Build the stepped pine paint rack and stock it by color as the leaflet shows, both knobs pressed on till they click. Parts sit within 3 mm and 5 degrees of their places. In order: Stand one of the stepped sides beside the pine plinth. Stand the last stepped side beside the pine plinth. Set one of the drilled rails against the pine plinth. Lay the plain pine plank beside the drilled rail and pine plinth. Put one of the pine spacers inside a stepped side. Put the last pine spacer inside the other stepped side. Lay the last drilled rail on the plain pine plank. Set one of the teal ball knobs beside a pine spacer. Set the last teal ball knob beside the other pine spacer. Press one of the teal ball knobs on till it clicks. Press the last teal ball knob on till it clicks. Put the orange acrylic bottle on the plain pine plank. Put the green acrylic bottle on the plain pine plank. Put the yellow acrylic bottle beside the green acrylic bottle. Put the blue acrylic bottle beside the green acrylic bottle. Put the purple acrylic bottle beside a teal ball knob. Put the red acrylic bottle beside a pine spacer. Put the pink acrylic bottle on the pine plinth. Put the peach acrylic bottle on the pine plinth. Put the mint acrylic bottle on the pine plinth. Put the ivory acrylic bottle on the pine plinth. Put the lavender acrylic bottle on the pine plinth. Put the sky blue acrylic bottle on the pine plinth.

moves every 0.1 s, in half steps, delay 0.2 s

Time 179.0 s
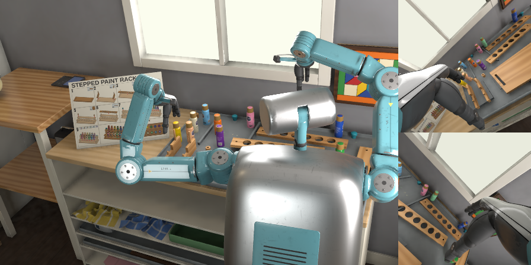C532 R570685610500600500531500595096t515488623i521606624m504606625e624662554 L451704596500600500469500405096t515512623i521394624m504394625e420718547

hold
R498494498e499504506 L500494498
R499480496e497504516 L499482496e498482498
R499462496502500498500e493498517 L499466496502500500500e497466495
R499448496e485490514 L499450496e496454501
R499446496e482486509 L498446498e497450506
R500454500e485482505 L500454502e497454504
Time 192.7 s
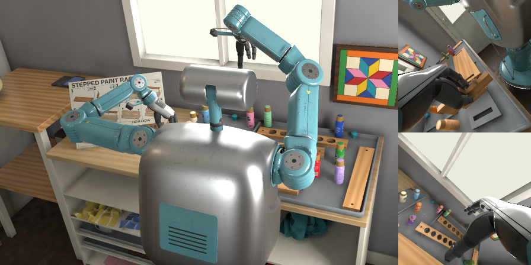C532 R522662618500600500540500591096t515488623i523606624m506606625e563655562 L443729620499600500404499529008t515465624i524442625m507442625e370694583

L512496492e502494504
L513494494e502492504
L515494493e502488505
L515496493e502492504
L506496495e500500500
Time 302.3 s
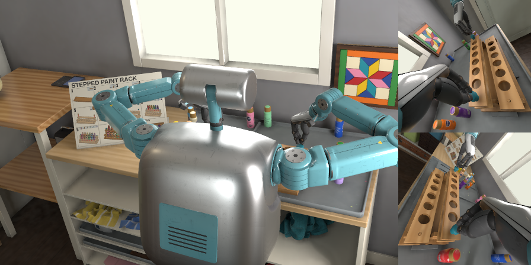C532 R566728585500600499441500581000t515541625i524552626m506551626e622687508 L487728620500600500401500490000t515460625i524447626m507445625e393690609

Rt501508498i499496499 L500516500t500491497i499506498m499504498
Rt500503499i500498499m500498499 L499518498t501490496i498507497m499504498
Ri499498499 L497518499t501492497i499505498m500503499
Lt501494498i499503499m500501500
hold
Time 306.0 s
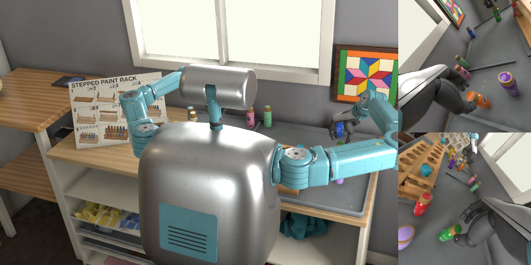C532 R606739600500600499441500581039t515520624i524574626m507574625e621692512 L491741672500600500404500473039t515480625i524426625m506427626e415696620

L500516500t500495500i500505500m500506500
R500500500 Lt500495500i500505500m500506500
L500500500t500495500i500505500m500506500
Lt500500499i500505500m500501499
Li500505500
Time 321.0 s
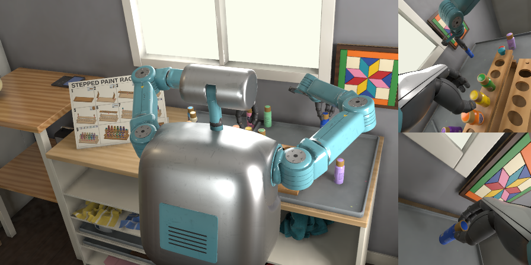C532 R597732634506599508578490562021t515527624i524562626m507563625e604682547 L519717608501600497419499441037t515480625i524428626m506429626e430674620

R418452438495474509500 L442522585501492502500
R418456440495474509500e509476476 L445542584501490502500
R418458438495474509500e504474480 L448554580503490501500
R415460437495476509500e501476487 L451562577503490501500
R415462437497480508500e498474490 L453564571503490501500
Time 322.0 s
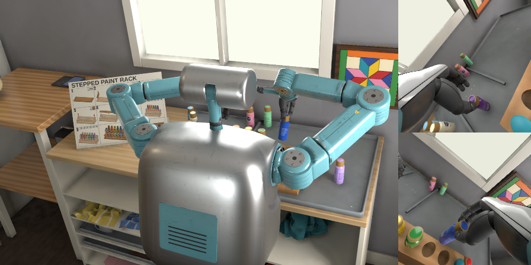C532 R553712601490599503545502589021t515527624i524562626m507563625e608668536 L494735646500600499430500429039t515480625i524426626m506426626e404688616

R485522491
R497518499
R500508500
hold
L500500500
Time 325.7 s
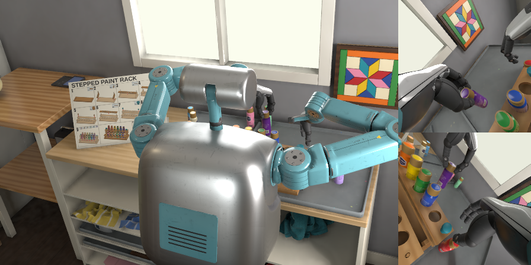C532 R574728587500600502501498600039t515520625i524574625m507574626e621682506 L541716617508600496430502429021t515472624i524436626m506435625e449675620

R512536497 L531480407497500493500
R502520499 L512488418497500493500
L501498438498500495500
L498514466
L498524486
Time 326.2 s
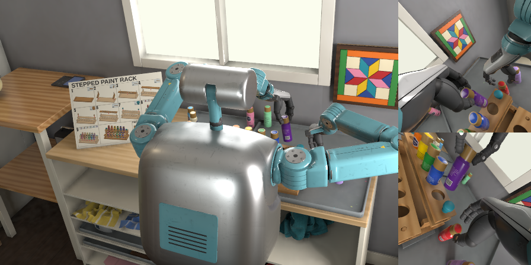C532 R580739585500600500489500599039t515520625i524574625m507574626e622688500 L553710595515599493431505428021t515472624i524436626m506435625e464671615

L498520496
hold
hold
hold
hold
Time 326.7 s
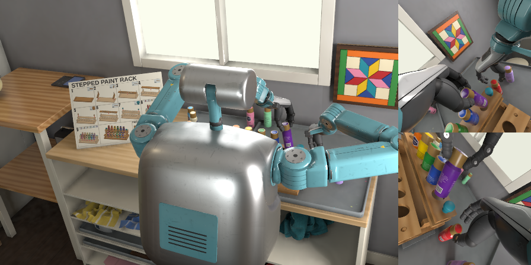C532 R580739586500600500489500599039t515520625i524574625m507574626e622688500 L553714590516598493431506428021t515472624i524436626m506435625e465672614

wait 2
R500514500 L500506504497500497500
R500528500t500504500i500498500m500497500 L499514507494500496500
R501534502t500506500i500496500m500495500 L496516506
R500528500t500506500i500496500m500495500 L494514505
R499518498t500505500i500496500m500494500 L493510503
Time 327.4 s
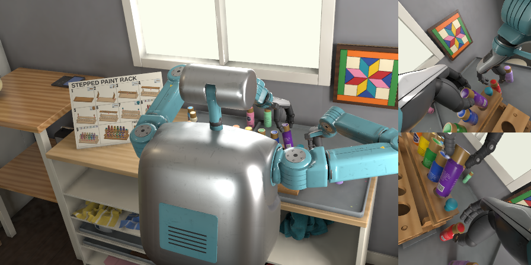C532 R580743586500600500489500599036t515522625i524573625m507572626e622689500 L553716591517598490431505428021t515472624i524436626m506435625e464674615

R500506500t500505500i500496500m500494500 L495510502e493500503
Rt500505500i500496500m500494500 L502512499503500507500e512490492
Rt500500499i500496500m500500499 L511514495506500513500
Rt500500499i500496500 L516518493507502516500
Ri500496500 L515522493507500515500
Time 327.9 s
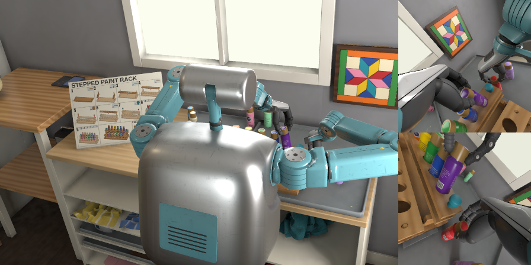C532 R580746586500600500489500599024t516528625i524566625m507566626e622690500 L552719592514599491431504428021t515472624i524436626m506435625e464674616

Rt500502500i500501500m500498500 L513524494506500513500
Rt500507499i500499500m500497500 L511522495507500510500t501491498i499505499m500503499
L507514497505500506500t500497500i500502500m500501500
Ri500498499m500497499 Lt500501500i500499500m500499500
Rt500506499i499497499m500496499 Lt500501500i500499500m500499500
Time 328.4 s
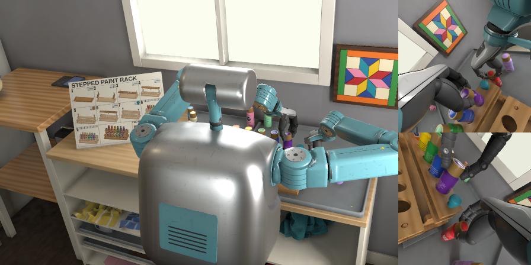C532 R580746586500600500489500599023t515528624i524565626m507566626e622690500 L555725590502600497431500428021t515472624i524436626m506435625e472674611

Rt500507498m499496498 L500500500t500502500i500498500m500498500
Ri499497499m499495498 Lt500502500i500497500m500497500
Rt501508498 Lt500505500i500493500m500494500
Lm500496500
Lt500503500i500497500
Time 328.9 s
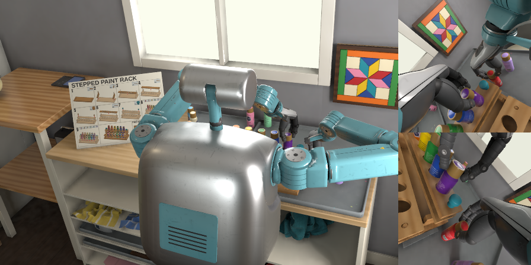C532 R580746586500600500489500599022t515528624i523564625m506566625e622690500 L555725590502600497431500428028t515475625i524433626m506432625e473674611

L500492500
L500476500
L499464507t500502500i499498499m500497500
L497464519
L495468537m500498500
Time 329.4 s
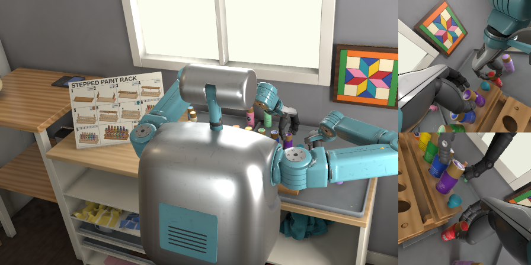C532 R580746586500600500489500599022t516528624i523564625m506566625e622690500 L555722590502600497431500428035t515478625i524428626m506429625e473673611

L489474564i500499500
R500494500 L484482586e459500521
R501478502t499507499 L478494598501500502500e455506522
R500466511 L475504601e453514523
R500464533 L473514600e455520522
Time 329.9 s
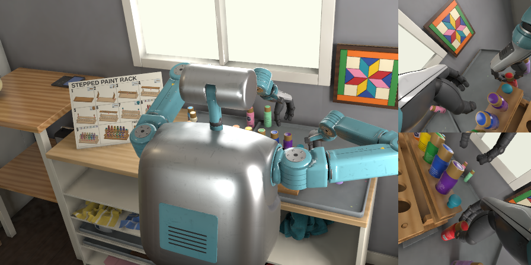C532 R580745586500600500489500599022t516528624i523564625m506566625e622690500 L553715606502600497431499428039t515480625i523426625m506426625e466671614

R492466556501500502500t500509498 L473524600e459526521
R481462579502502504500t501510497i500496499m500494498 L472532598e460528518
R464460586502504504500t501511497 L468534595
R445460582502504505500e473468596 L467536594503500501500
R427462572502504505500 L467538594
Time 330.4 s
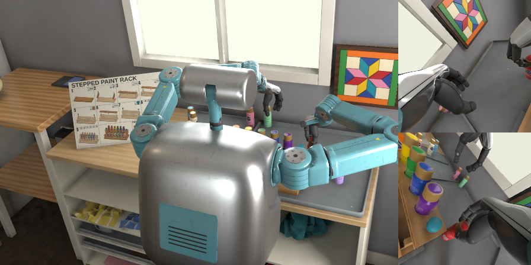C532 R577735599498600500490500600021t515529624i524564625m506566625e621686511 L545720632501600498431499428039t515480625i524426625m506426625e455677619

R418462561502504504500 L468536595
R409462552502504504500 L468534595
R403464543504504505500 L468530595
R400466536504504505500e447474572 L470528595502500499500
R398466531502504504500e441468568 L468526595
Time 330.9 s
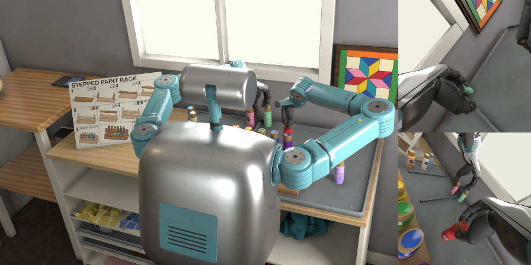C532 R556725616494600501494498600021t515529624i524564625m506566625e612679535 L536730657500600498430499428039t515480625i524426625m506426625e449685622

R397468524502506504500e438470563 L470522590503500501500
R395468521502506505500e434474558 L475520577
R395468514502506505500e428472554 L483518556
R393468506502506505500 L492520530
R395472495502506505500 L498520514
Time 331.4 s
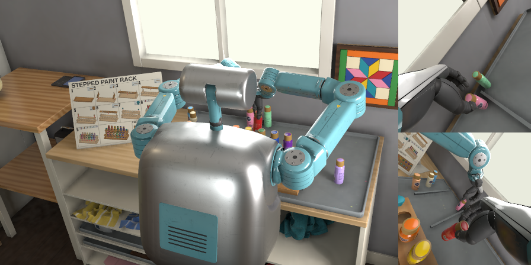C532 R529717623490599503499497600021t515529624i524564625m506566625e596672552 L529736680500600499430499428039t515480625i524426625m506426625e452691621

R401474481502506505500 L500512504
R413480467502506505500
R435492459502506505500e461480511
R461504463502506505500e479484503
R484520479
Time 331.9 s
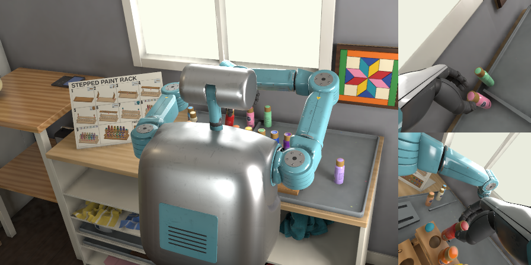C532 R503710618486599506505495600021t515529624i524564625m506566625e578665562 L528739683500600499430499428039t515480625i524426625m506426625e454693621

R497524493
R499516498
hold
R500500500 L500500500
hold
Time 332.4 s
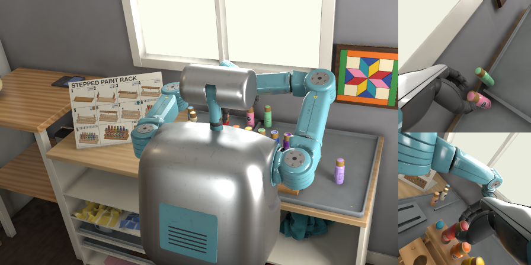C532 R500714614484598507507494600021t515529624i524564625m506566625e576665563 L528739683500600499430499428039t515480625i524426625m506426625e454693621

hold
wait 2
R501506497501500502500 L500514500
R505512496503500501500 L501528497t500496500i500502500m500503500
R506514495 L501534497t500494500i500504500m500505500
R507510497 L500528500t500494500i500504500m500505500
